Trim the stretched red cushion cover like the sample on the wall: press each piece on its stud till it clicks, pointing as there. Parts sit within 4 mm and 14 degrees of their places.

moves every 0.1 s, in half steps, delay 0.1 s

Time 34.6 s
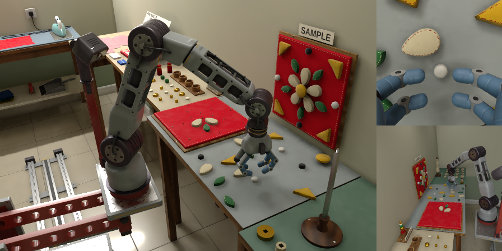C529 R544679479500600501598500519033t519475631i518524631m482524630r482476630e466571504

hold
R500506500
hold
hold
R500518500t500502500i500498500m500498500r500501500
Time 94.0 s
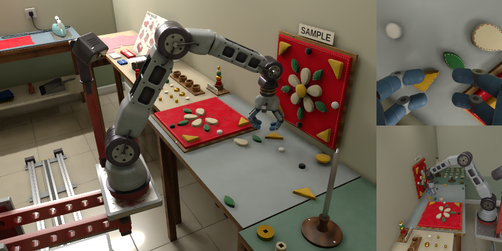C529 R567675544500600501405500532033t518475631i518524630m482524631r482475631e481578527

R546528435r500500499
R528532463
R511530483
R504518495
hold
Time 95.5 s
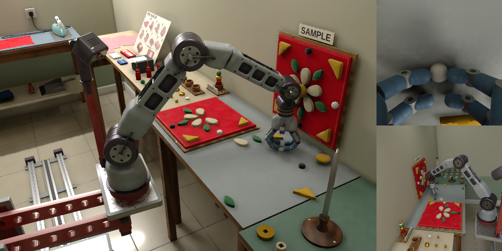C529 R578688529500600500405500532019t518482629i518517630m482513628r482486628e493586522

Rt500508497i500487495m500493498r500507498
Rt500509497
R500500500
R500490500i500486494
R500476500
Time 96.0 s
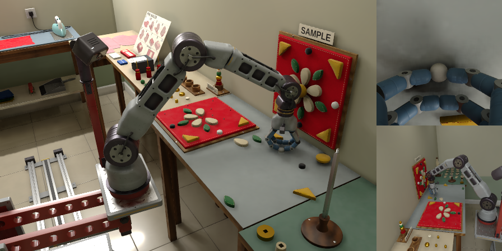C529 R578688529500600500405500532018t518483630i518517631m482506626r482493626e493586522

R497454503
R491444511
R474452528
R456470547
R436484571
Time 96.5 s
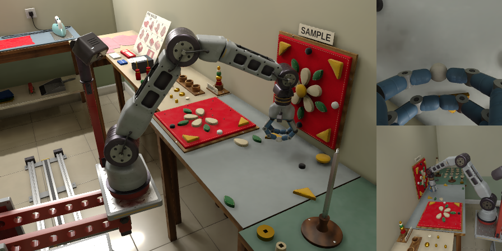C529 R574676533500600500405500532018t518483631i518517631m482506626r482493626e488582523

R420494587
R411498595
R410500597
R408500598
R408500598
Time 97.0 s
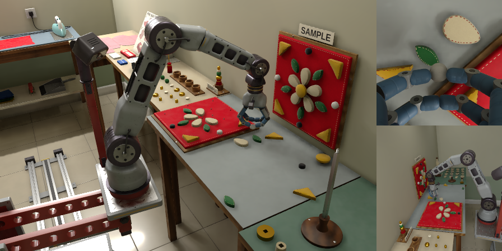C529 R552675557500600499405501532018t518483631i518517631m482506626r482493626e472574530

R408500598
R411500598
R411498598
R408500598
R408500598
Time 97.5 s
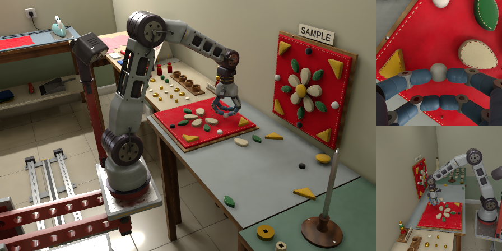C529 R530675580500600499405501532018t518483631i518517631m482506626r482493626e459570537

R411500598
R411500598
R410500597
R411500595
R416500592
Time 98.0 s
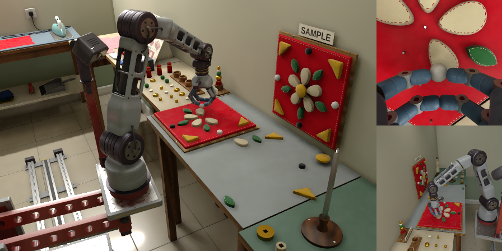C529 R505675607500600499405500532018t518483631i518517631m482506626r482493626e450569544

R432502576
R450508554
R472512531
R489514514
R497510503
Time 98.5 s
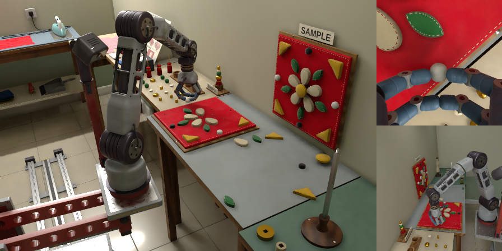C529 R488677624500600499405500532018t518483631i518516631m482506626r482493626e447571552

hold
R500500500
hold
R500502500
R500510500501500498500i500486492
R500518500
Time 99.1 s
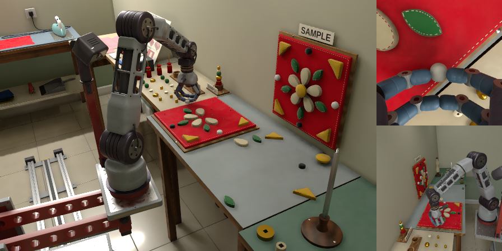C529 R488678625500600500405500532018t518483631i518516631m482506626r482493626e447571553

R498520499
R500520500
R500524500
R500530500
R500528500
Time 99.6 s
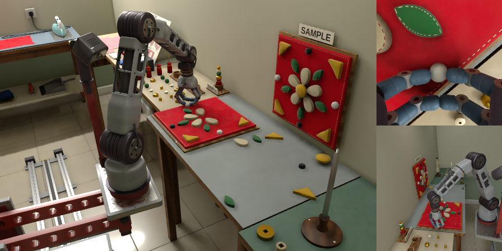C529 R488683625500600500405500532018t518483630i518517630m482506626r482493626e448572554

R500522500
R498506499i500486496
R498492499
R500490500
R500494500
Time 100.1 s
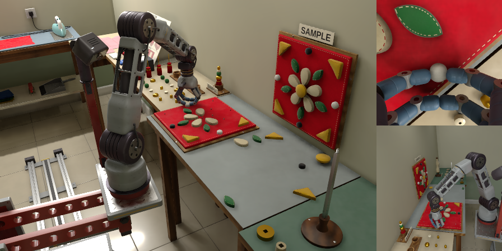C529 R488683625500600500405500532018t518483630i518516630m482506626r482493626e448572554

Rt500509494i500486492
hold
Rt500507495i500489494
R500500500t500502499i500496498m500499500r500501500
Rt500499500i500501500m500501500r500499500
R500490500
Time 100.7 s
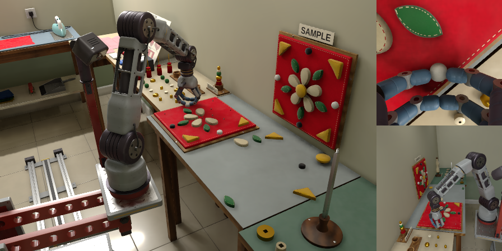C529 R488682625500600500405500532018t518483631i518516631m482506626r482493626e448572554

R501478498t500499500i500502500m500501500r500499500
R509468492500502500500t500498500i500503500m500506502r500494502
R522466482500506500500t501495500i500506500m500511503r500489503
R543478463500510500500t501493500i500508499m500515503r500486503
R564492444500514500500t501491500i500510500m500515503r500485503
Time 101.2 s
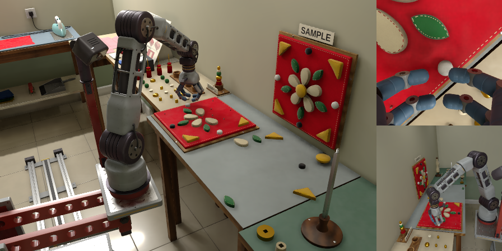C529 R492676622500600501406500535026t518479631i518521631m482514628r482485628e447571551

R582498430501516498500t500490500i500511501m500514502r500486502
R592500420500518497500t500491503i500511505m500513504r500487504
R597502417500518497500t500494502i500506503
R597502417500518497500i500502500
R595500417501518498500i500500499
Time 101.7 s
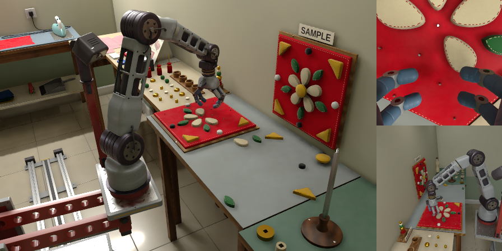C529 R515675602501600501413501549052t519466633i518534635m482533633r482467633e453570544

R595500417500518500500
R596500419498518499500
R596500419500518497500
R596500419500516497500
R597500417500516497500
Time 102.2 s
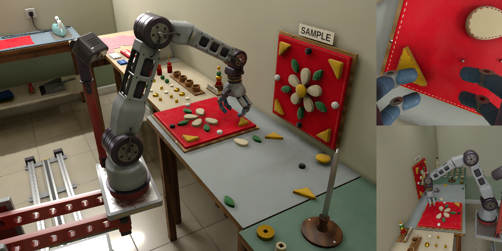C529 R541675580502600502422500563052t519466633i518534634m482534634r482466633e464572538

R597502417500518497500
R595500417500518497500
R592500420501518498500
R588502425501518498500
R572514438500514497500
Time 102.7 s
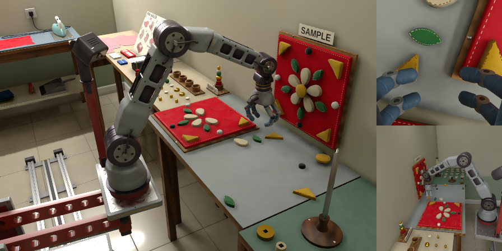C529 R567675558503600503434500575052t519466633i518534634m482534634r482466633e479578533

R554524454500512497500
R530528473
R513526490
R504516498500502500500
hold
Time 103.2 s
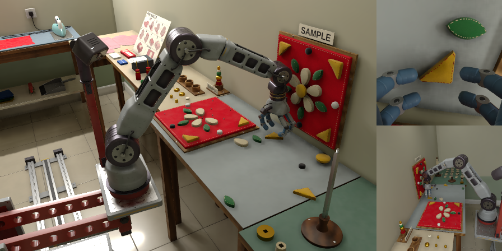C529 R577681549505600503439501579052t519466633i518534634m482534634r482466633e488583530

hold
hold
R500514500498500499500
R500526500
R500528503
R499522502
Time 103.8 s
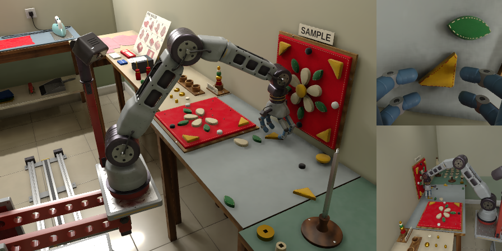C529 R577683549505600502440501580052t519466633i518534634m482534634r482466633e490584530

hold
hold
hold
hold
R500506500t500502498i500498498m500498498r500502498
R500510500t500506497i500495497m500495497r500505497
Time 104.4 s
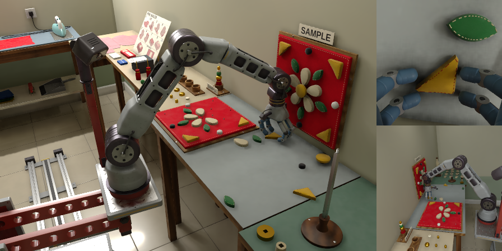C529 R577687549505600502440501580052t519466633i518534634m482534634r482466633e490585530

Rt500509498i500492498m500492498r500508498
Rt500510499i500490499m500490499r500510499
Ri500489500m500489500r500511500
Rt500506500i500489500m500489500r500511500
Rt500501501i500498500m500494500r500505500
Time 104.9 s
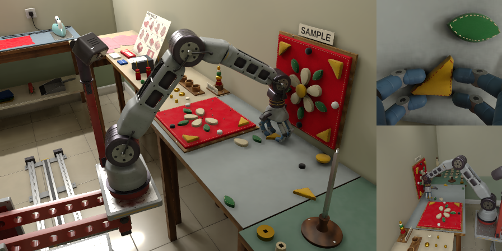C529 R577688549505600502440501580031t519477630i518523631m482523631r482477631e491585530

Rt500497500i500501499m500495500r500505500
Rt500499498i500495497m500498498r500502498
Rt500501498i500491496m500495497r500505497
Rt500501499i500493498m500498498r500503498
Rt500502499m500498499
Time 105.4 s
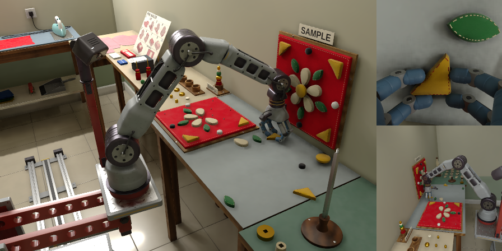C529 R577688549505600502440501580028t519476630i518520630m482515630r482484630e491585530

Rt500503499m500499499
Rt500507498i500493498m500496499r500503500
Ri500492498m500495499r500504500
R498500493t500507498i500491497
R496502486i500490496m500497499
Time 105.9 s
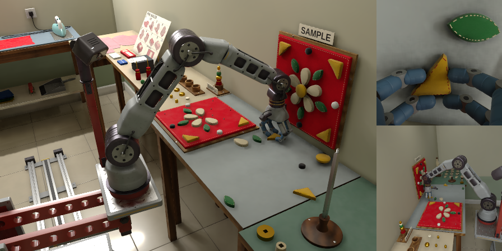C529 R577688549505600502440502580026t519477630i518518631m482512628r482487628e491585530

R492502475t500507497i500489495m500498499r500501501
R489502470m500498499
R490502474i500488494
R494502482
R496502489m500499500
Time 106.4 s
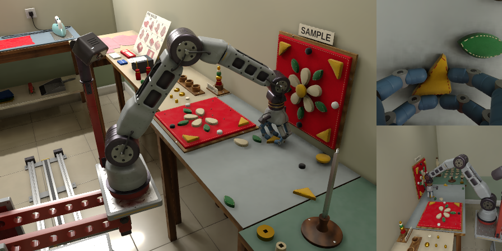C529 R575688544505600502440502580024t519478631i518518631m482507627r482490628e489584528

hold
R500502500r500499502
hold
Rt500505498i500492497m500501501r500498502
R500500500t500502499i500497499m500501500r500499500
R500498500t500499500i500501500
R500488500
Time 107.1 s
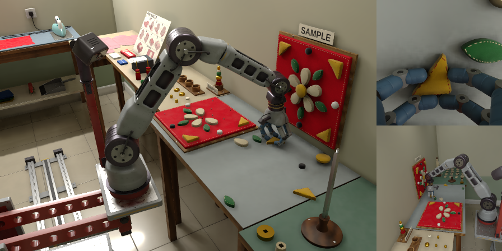C529 R575688542505600502440502580024t519478631i518518631m482507627r482490628e489583527

R502476501500502500500t500499500i500501500m500501500r500499500
R500474500502512501500t500499500i500502500m500503501r500497501
R500478497500526503500t500497499i500505499m500512502r500490501
R499488494499550504500t499495500i500508500m500516503r500487502
R498496493499568504500t499492501i500510499m500517502r500485501
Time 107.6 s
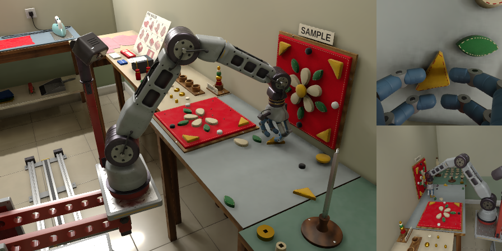C529 R575683542504600502448501585029t519476631i518521631m482511628r482486629e487582527

R496500492499570504500t500495501i500506500m500512502r500490501
R499500492499560504500t500499501m500507501
R499502494499538504500t500502499
R500500497499516502500
R500498500500504500500
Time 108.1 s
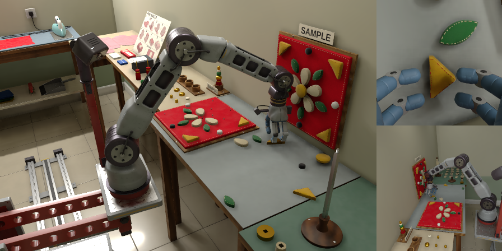C529 R574683540501600500497500600043t519470632i518529631m482528630r482472630e488583527

Rr500499500
hold
hold
R501520498t500504500i500496500m500497500r500504500
R501536498t500508500i500493500m500493500r500507500
R501532498t500510500i500490500m500490500r500510500
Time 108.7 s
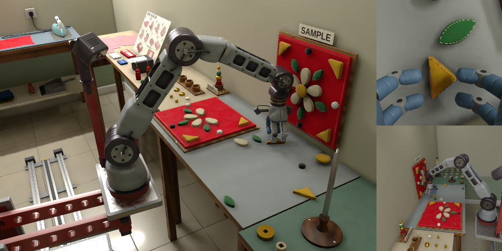C529 R574683540500600500500500600042t518471630i518529631m482529631r482471630e489583527

R500516500t500504500i500495500m500495500r500505500
R500508500t500499499i500497498m500497498r500503498
Rt500495500i500499500m500499500r500501500
Rt500500501i500496500m500496500r500504500
Rt500504501i500496501m500496501r500499501
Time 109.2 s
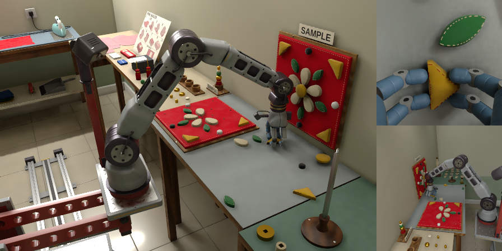C529 R574688540500600500500500600027t518478630i518520630m482520630r482480629e491585527

Rt500506500i500501500m500501500
Rt500501499i500498499m500498499r500502499
R500500500t500503498i500493497m500493497r500508497
R500488500t500506496i500487494m500488494r500512495
R500472500t500508496i500486493m500486493r500513494
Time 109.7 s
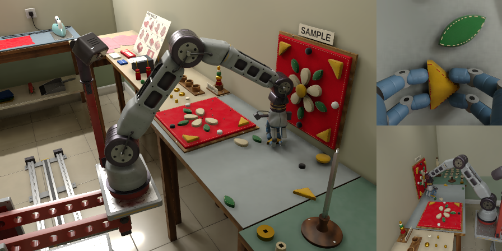C529 R574688540500600500500500600024t518480631i518519631m482519630r482480630e491585527

R499454504
R493444512
R479450535500504500500m500487494
R464468559500508500500
R448486584500510500500
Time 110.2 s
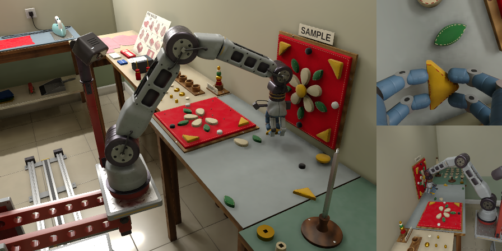C529 R572677543500600500501500600022t518480630i518519630m482519631r482480630e485581528

R437494604500510500500
R428500615502510501500
R426500618502512501500
R427500619500512500500
R427500619500512500500
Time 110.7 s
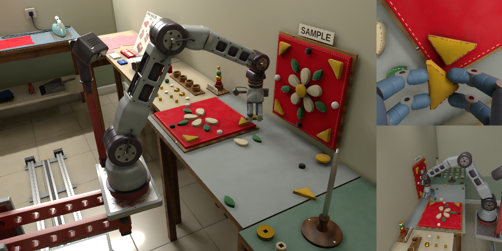C529 R555675570500600500511500599022t518480630i518519631m482519631r482481630e475576537

R426500618502512501500
R427500619502512501500
R429500617502510501500
R429500617502510501500
R428500615502512501500
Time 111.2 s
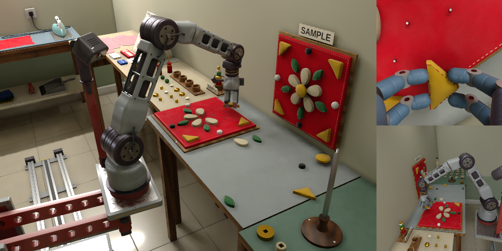C529 R535675602500600499522501598022t518480630i518519631m482519631r482481630e467576549

R433502608501512498500
R444504589501510498500
R459510565502508501500
R477516538
R490518518
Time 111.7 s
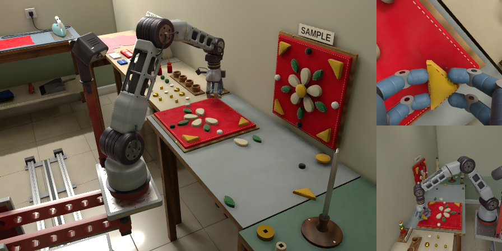C529 R519676628500600499532500595022t518480630i518519631m482519631r482481630e463579561

R496512505
R500506500
hold
Rt500507497m500487493r500512495
R500502500
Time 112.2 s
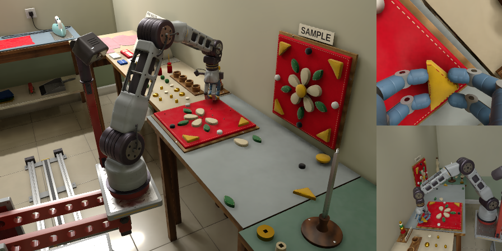C529 R518679630500600500532500595022t518480630i518519631m482519631r482481630e464580563

R500512500500502500500
R500522500
R500524500
R500520500
R500526500
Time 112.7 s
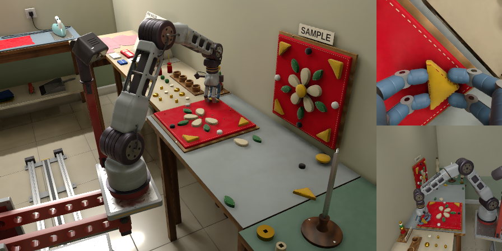C529 R518683630500600500533500594022t518480630i518518630m482519630r482480630e464581564

R500534500
R501536498
R501530498i500488496m500488496r500514495
R500514497
R498502499
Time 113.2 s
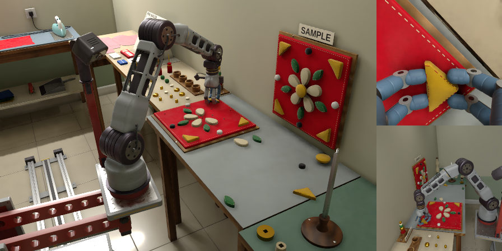C529 R518684631500600501533499595023t518479630i518518628m482518628r482479629e465582564

R500500500
R500502500
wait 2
Rt500504498i500493497m500493497r500507497
R500506500t500499500i500499500m500499500r500501500
Ri500501500m500501500r500499500
Rt500499500
Rt500499500i500502500m500502500r500499500
Rt500499500i500502500m500502500r500499500
